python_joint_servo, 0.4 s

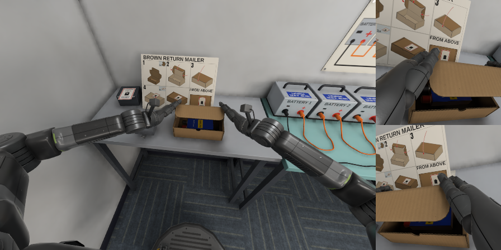R joints 47 44 -57 110 37 -41 91, 520 -57 121, 14 78 -60, 99 -16 2, 30, tips 56 104 74, 26 143 96, 4 154 101, -18 144 98, -40 123 85. L joints 64 52 -80 109 35 -28 107, 521 84 119, 13 -79 -60, -99 -15 -2, 31, tips 57 -103 74, 27 -144 96, 4 -154 101, -18 -145 98, -40 -123 85. Torso joints 329. Base. Camera 79 9 561, 68 8 -73, 11 -99 0
right.servo_j([0.820, 0.762, -0.993, 1.920, 0.652, -0.720, 1.597])
right.gripper.move(0.030)
right.move_thumb(0.056, 0.104, 0.074)
right.move_index(0.026, 0.143, 0.096)
right.move_middle(0.004, 0.154, 0.101)
right.move_ring(-0.018, 0.144, 0.098)
right.move_little(-0.040, 0.123, 0.085)
left.servo_j([1.122, 0.916, -1.395, 1.909, 0.607, -0.496, 1.862])
left.gripper.move(0.031)
left.move_thumb(0.057, -0.103, 0.074)
left.move_index(0.027, -0.144, 0.096)
left.move_middle(0.004, -0.154, 0.101)
left.move_ring(-0.018, -0.145, 0.098)
left.move_little(-0.040, -0.123, 0.085)
torso.move(0.329)
base.move(0.000, 0.000, 0.000)

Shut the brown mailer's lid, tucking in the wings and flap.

right.servo_j([0.918, 0.816, -1.121, 1.899, 0.745, -0.688, 1.299])
right.gripper.move(0.028)
right.move_thumb(0.053, 0.105, 0.075)
right.move_index(0.026, 0.142, 0.099)
right.move_middle(0.004, 0.153, 0.103)
right.move_little(-0.040, 0.124, 0.083)
left.servo_j([1.270, 0.933, -1.581, 1.882, 0.723, -0.450, 1.535])
left.gripper.move(0.029)
left.move_thumb(0.054, -0.104, 0.076)
left.move_index(0.027, -0.143, 0.097)
left.move_middle(0.004, -0.153, 0.101)
left.move_little(-0.040, -0.122, 0.086)
